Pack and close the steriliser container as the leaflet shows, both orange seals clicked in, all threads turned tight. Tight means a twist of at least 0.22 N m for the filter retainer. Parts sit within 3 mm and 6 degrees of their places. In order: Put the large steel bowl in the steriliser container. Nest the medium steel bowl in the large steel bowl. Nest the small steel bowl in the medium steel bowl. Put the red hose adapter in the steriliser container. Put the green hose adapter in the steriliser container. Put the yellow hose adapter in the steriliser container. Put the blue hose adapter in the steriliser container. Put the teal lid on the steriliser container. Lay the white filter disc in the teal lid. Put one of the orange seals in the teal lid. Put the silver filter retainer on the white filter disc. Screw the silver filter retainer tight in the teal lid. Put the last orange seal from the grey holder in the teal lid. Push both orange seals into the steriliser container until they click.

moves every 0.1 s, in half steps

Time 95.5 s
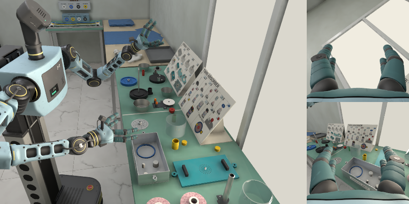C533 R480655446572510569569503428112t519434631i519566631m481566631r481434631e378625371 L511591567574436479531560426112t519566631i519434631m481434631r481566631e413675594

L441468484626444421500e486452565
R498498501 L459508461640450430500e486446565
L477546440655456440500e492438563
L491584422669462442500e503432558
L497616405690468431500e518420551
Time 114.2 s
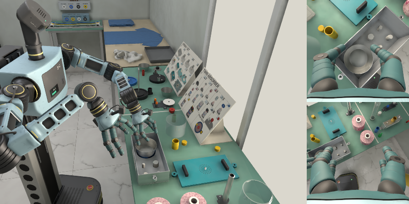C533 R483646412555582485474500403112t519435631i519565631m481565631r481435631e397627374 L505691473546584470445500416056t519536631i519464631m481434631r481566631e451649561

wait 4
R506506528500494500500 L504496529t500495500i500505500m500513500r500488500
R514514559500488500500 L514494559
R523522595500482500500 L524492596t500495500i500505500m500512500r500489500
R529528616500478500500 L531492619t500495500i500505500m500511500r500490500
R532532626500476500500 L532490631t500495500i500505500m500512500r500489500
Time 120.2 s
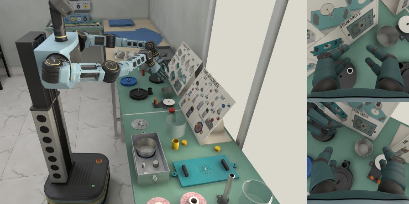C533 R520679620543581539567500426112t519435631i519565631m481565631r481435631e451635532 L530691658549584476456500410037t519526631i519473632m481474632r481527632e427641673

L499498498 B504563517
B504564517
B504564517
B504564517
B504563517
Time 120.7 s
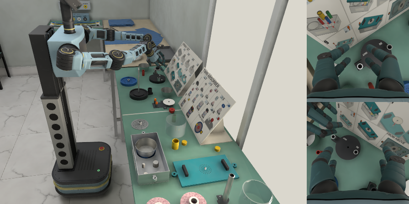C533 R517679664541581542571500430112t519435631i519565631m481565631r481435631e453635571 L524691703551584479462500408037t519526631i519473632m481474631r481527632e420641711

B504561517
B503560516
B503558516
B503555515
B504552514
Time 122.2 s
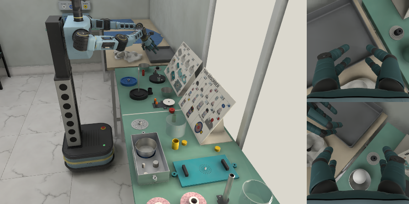C533 R503679744536581546579500439112t519435631i519565631m481565631r481435631e451635648 L506691783553584485473500404037t519526631i519473632m481474632r481527632e400641782

hold
hold
hold
hold
hold
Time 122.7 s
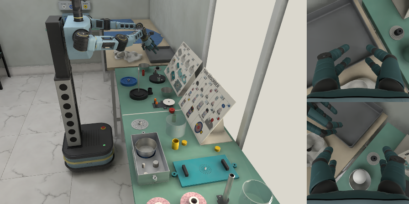C533 R503679744536581547579500439112t519435631i519565631m481565631r481435631e450635649 L506691783553584485473500404037t519526631i519473632m481474632r481527632e400641782

hold
hold
hold
R485514476
R472532456
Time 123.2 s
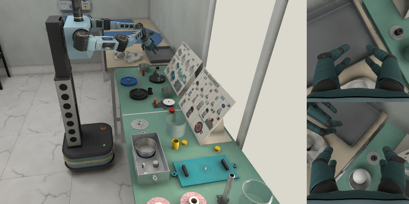C533 R502681743536581547579500439112t519435631i519565631m481565631r481435631e451636647 L506691784553584485473500404037t519526631i519473632m481474632r481527632e400641782

R456556431
R448566417500502500500
R449564421
R457552435
R473532460
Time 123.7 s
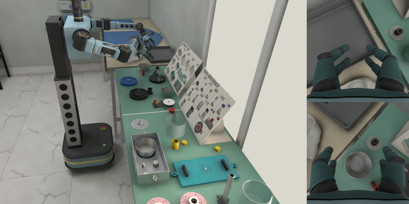C533 R492693728537580547579500438112t519435631i519565631m481565631r481435631e458647628 L506691783553584485473500404037t519526631i519473632m481474631r481527632e400641782

hold
hold
hold
R498498497
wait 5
R500498500
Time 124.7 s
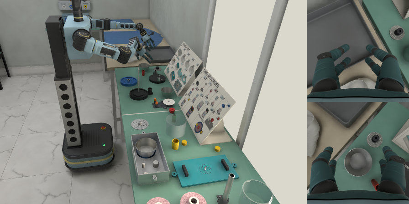C533 R492694727536581546579500438112t519435631i519565631m481565631r481435631e458648625 L506691783553584485473500404037t519526631i519473632m481474632r481527632e400641782

hold
hold
hold
R498524497
R498548497
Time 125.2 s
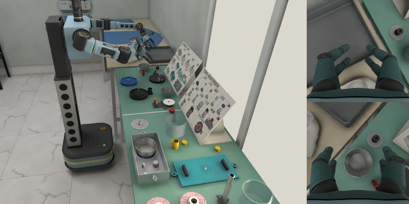C533 R492697727536581546579500438112t519435631i519565631m481565631r481435631e458648626 L506691783553584485473500404037t519526631i519473632m481474631r481527632e400641782

R498562497
R498554497
R498534497
hold
hold
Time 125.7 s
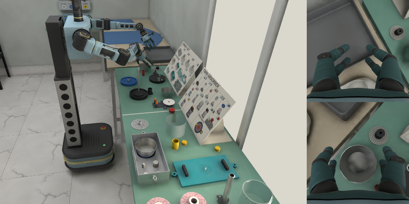C533 R492705727536581546579500438112t519435631i519565631m481565631r481435631e456652626 L506691783553584485473500404037t519526631i519473632m481474631r481527632e400641782

hold
Rt500507500i500494500m500494500r500506500
Rt500523501i500488502m500491501r500509501
Rt500526500i500485502m500490501r500510501
Rt500520499i500485501m500489500r500511500
Rt500509499i500487500m500489500r500510500
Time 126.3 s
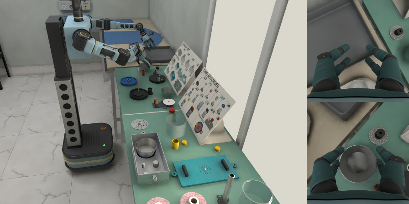C533 R492705727536581546579500438069t519463631i519548633m481554632r481445632e456652626 L506691783553584485473500404037t519526631i519473632m481474631r481527632e400641782

Ri500488499m500489500r500511500
Ri500489498m500485500r500515500
Rm500482500r500518500
Ri500496499m500480500
hold
hold
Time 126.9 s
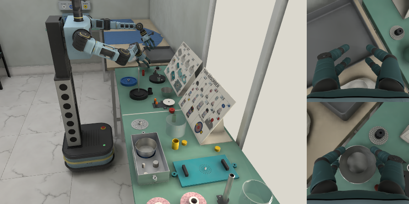C533 R492705727536581546579500438056t519464631i519536631m481552631r481446630e456652626 L506691783553584485473500404037t519526631i519473632m481474631r481527632e400641782

R498474497 L487496502500492500500
R498448497500502500500 L473496508500482500500
R501420492500510500500 L458494514502472499500
R506408481500518500500 L448492517500464497500
R523420450500526500500 L443490520500460497500
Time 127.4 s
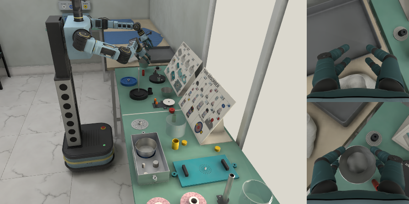C533 R492694726538581544576500435056t519464631i519536631m481552631r481445630e458648625 L500690786555583494488501401037t519526631i519473632m481474631r481527632e393640786

R541444417500530500500e518486447 L442492519499460498500
R556462394500532500500e515496429 L443492517500460500500
R560472386500534500500 L443492517500458500500
R560474383500534500500 L443492520500458497500
R560474386500534500500 L441492521500458497500
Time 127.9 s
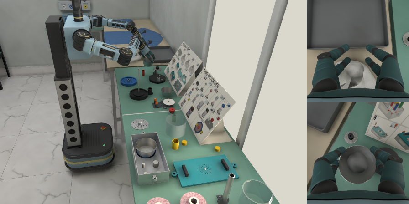C533 R504684705548581535558500419056t519464631i519536631m481552631r481445630e461646610 L487689791555583512520501402037t519526631i519473632m481474632r481527632e380635790

R558474384500534500500 L441492521499458498500
R558472384500534500500 L443492520500458500500
R558472384498532501500 L443492520500460500500
R558472384498534501500 L444492519500460500500
R552474382499534498500 L453494517500466500500
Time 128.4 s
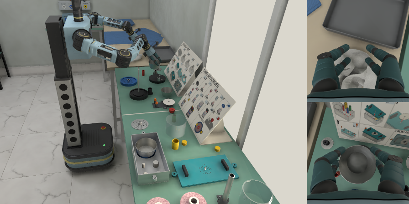C533 R517679679555581522536501407056t519464631i519536631m481552631r481445630e461642595 L475687797550582528549500413037t519526631i519473632m481474631r481527632e372630791

R543474381499536498500 L464494512500474500500
R534476378499536498500 L479496506500484500500
R526478374498536501500
R514480372500538500500 L497498500
R503482370500538500500
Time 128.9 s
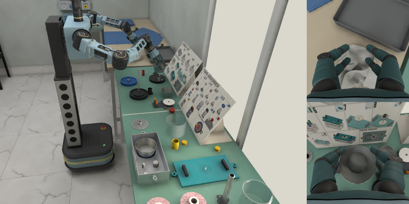C533 R525674652559581506509501400056t519464631i519536631m481552631r481445630e458639581 L470687799546582534560500420037t519526631i519473632m481474631r481527632e370629791

R489484371500538500500
R479486371498538501500
R467488375498538501500
R458490377498538501500
R447494382498536501500
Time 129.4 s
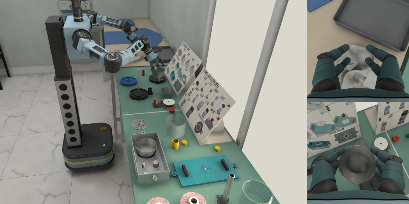C533 R520671624558581489481501402056t519464631i519536631m481552631r481445630e449637565 L470687799546582534560500420037t519526631i519473632m481474631r481527632e370629791

R438496384498536501500
R429498388498534501500
R426500391498534501500
R423500393500534503500
R424500395500534503500
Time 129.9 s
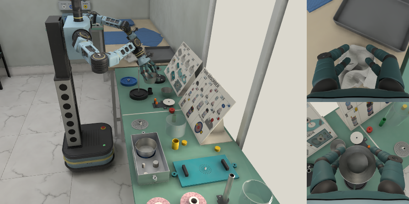C533 R505670599553581474456501410056t519464631i519536631m481552631r481445630e433631550 L470687799546582534559500420037t519526631i519473632m481474631r481527632e370629791

R424500395501534502500
R424502395500534500500
R425510396498534501500
R430520403498534501500
R449538431500530503500
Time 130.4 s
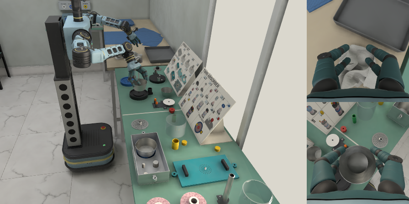C533 R489672575545581462434501424056t519464631i519536631m481552631r481445630e413619541 L470687799546582534559500420037t519526631i519473632m481474631r481527632e370629791

R469548461500526503500
R488538484
hold
R497504500500502500500
hold
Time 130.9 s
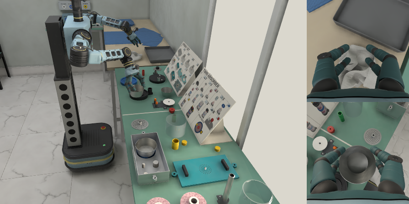C533 R486678570539581457426500432056t519464631i519536631m481552631r481445630e411619540 L470687799546582534560500420037t519526631i519473632m481474631r481527632e370629791

hold
hold
hold
L498500501
R498500501 L497500502
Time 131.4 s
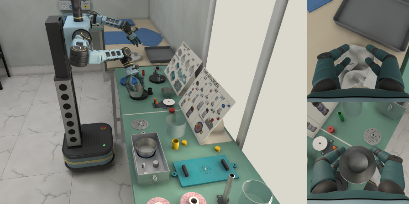C533 R485678570539581457426500433056t519464631i519536631m481552631r481445630e411619540 L470687799546582534560500420037t519526631i519473632m481474631r481527632e370629791

L497500502
hold
hold
hold
B500498500
B500491500
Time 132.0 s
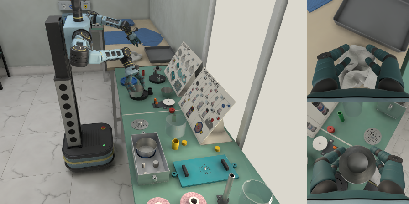C533 R486679570539581457426500433056t519464631i519536631m481552631r481445630e412619540 L470687799546582534560500420037t519526631i519473632m481474631r481527632e370629791

B500482500
B500472500
B500463499
B499454499
R499500496 B499447500
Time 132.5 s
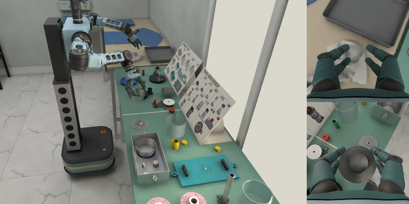C533 R488678557539581456426500433056t519464631i519536631m481552631r481445630e414619524 L473687786546582534559500420037t519526631i519473632m481474631r481527632e374629775

B500442500
B500438499
B499435499
B499433499
B500432499
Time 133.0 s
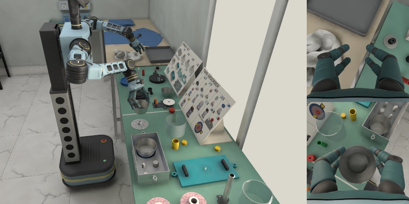C533 R495679521539581456426500433056t519464631i519536631m481552631r481445630e421619491 L481687750546582534559500419037t519526631i519473632m481474631r481527632e380629742

B500434499
B499437500
B499441500
B499446499
B500452499
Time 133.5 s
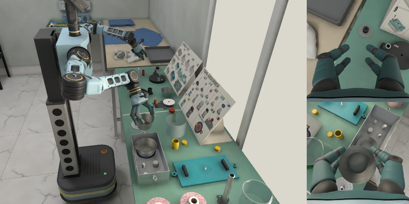C533 R502679488539581457426500433056t519464631i519536631m481552631r481445630e428619459 L488687717546582534559500419037t519526631i519473632m481474632r481527632e387629710

B500460499
B500469500
B500478500
B500488500
hold
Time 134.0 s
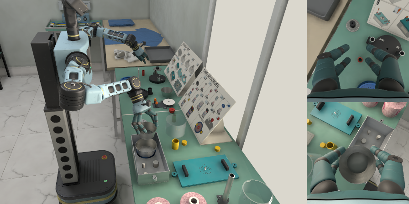C533 R505679473539581457426500433056t519464631i519536631m481552631r481445630e431619444 L491687702546582534559500419037t519526631i519473632m481474631r481527632e391629695

hold
hold
hold
hold
R498516491500494500500
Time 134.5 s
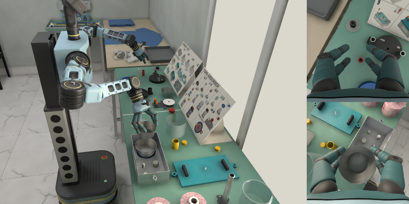C533 R505679474539581456426500433056t519464631i519536631m481552631r481445630e430619444 L491687703546582534559500419037t519526631i519473632m481474631r481527632e391629695

R497528490500490500500
R496536488500488500500
R497534490500488500500
R498524491
hold
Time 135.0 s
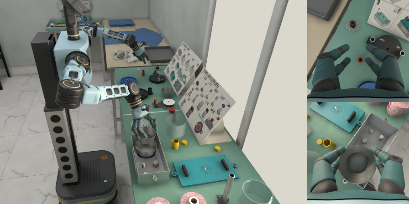C533 R505685472542581459431500428056t519464631i519536631m481552631r481445630e429618444 L491687702546582534559500419037t519526631i519473632m481474631r481527632e391629695

hold
hold
hold
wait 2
R497524500
R497548500
